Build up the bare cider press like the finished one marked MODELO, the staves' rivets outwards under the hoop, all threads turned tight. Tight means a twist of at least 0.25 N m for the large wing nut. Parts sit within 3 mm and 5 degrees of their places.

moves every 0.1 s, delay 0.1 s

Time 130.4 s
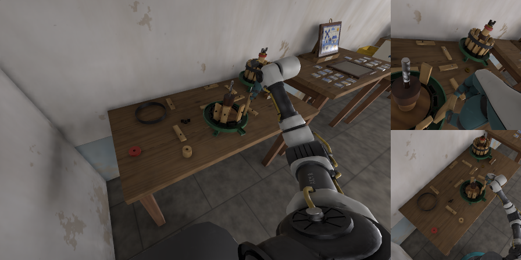C547 R575602406478597508529499596016t515526624i515568625m507545563r489543556l478542551e585591306 E474543

R493500500501501499500
R489501501501501498500
R488501501502501497500
R490502501t500511498i502488497
R494504500
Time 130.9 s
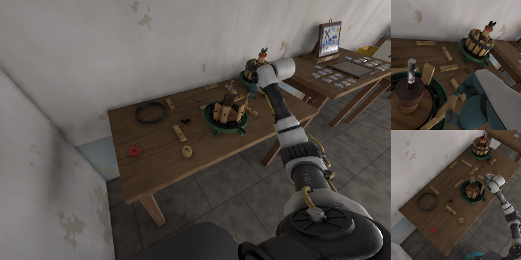C547 R572603407481598509530497595016t515526624i515568625m507545563r489543556l478542551e581594307 E474543

R498505499
R499505498
R499505498
R499505499
R499504499
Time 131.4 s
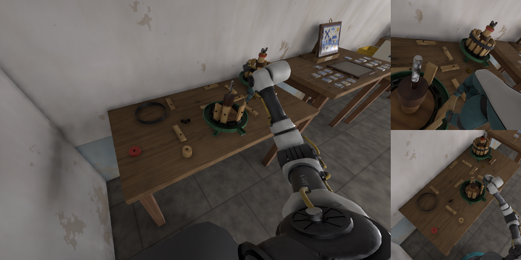C547 R571606407481598510530496595016t515525624i515567625m507545563r489543556l478542551e581595307 E474543

R499503499
hold
hold
hold
R500499498501500499500
R500502498
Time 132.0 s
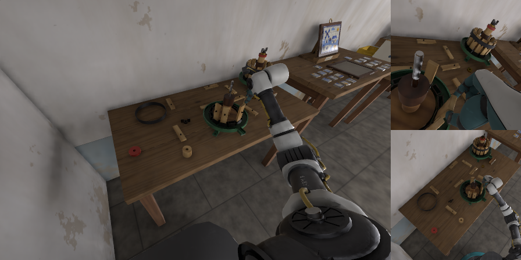C547 R571608408481598510530496595016t515525624i515567625m507545563r489543556l478542551e581596306 E474543

R500506498
R500509498
R500508499
R500505499
R500502499
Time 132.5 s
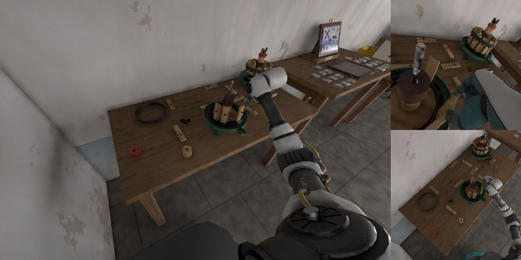C547 R571612408482598510530496595016t515525624i515567625m507545563r489543556l478542551e581598305 E474543

hold
hold
hold
Rt501508498i501491498
Rt500503499i500497499
Rt500499500i500501500
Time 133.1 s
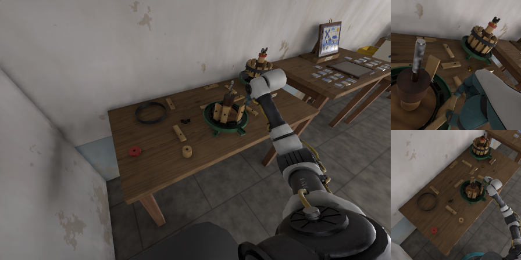C547 R571612408482598510530496595017t515525624i515568625m507545563r489543556l478542551e581598304 E474543

Rt500497500i500503500
Rt500496500i500504500
hold
hold
Rm500500501
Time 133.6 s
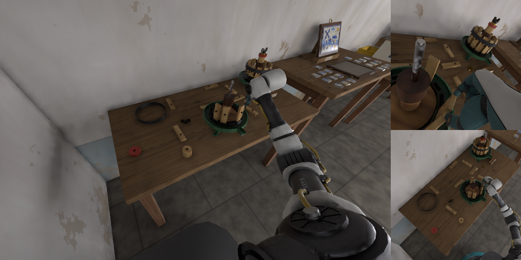C547 R571612408482598510530495595023t514521624i515572625m507545563r489543556l478542551e581598304 E474543

R499497498m500500502r500499501l500499501
R499492498
R500487498m500499502r500499502l500500501
R504481500500502500500m500499505l501498503
R510478500499505501500m500500506r500499506l501498505
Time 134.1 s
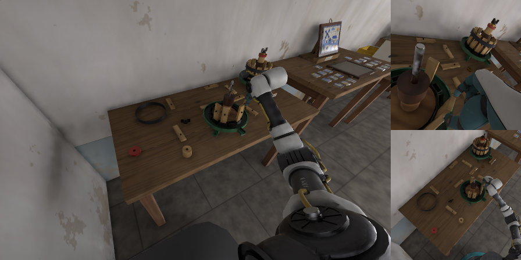C547 R572609408482598510530495595023t514521624i515572625m507544566r490542558l478541553e581596305 E474543

R520479502498510502500m500500506
R530483503497515503500m500500505l501500503
R541487504497521504500r500500502l501500502
R548488504498525505500r500500502
R552488503500526506500l500500502
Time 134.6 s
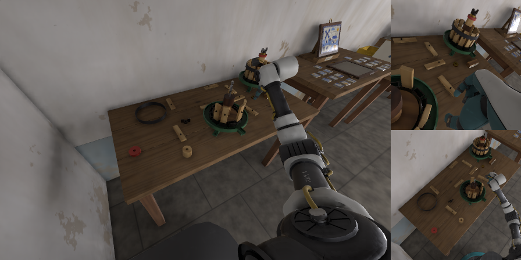C547 R587602410479597512554501584023t514521624i515573625m507544574r490541564l479539558e582590309 E474543

R551489502501525506500r500500502
R540491501502520505500
R527493500502514503500r500499501
R513495499502507501500
hold
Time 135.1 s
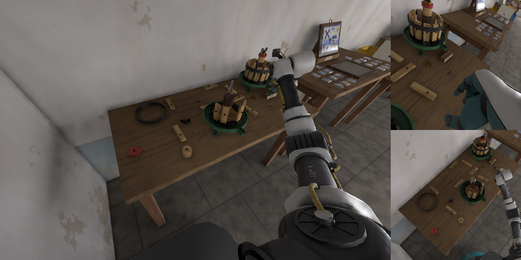C547 R604599411476595520576505565023t514521624i515573625m507544574r490540566l478539559e583585311 E474543

hold
hold
hold
B501499503
B504497512
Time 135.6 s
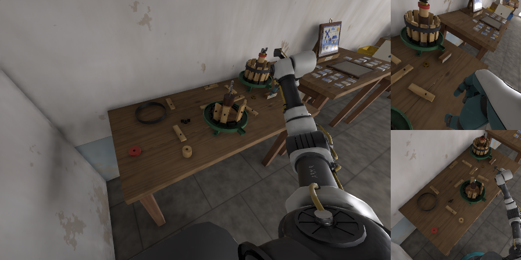C547 R604599411477595521576504565023t514521624i515573625m507544574r490540566l478539559e584585311 E474543

B508494526
B512491540
B516489552
B520487562
B523485571
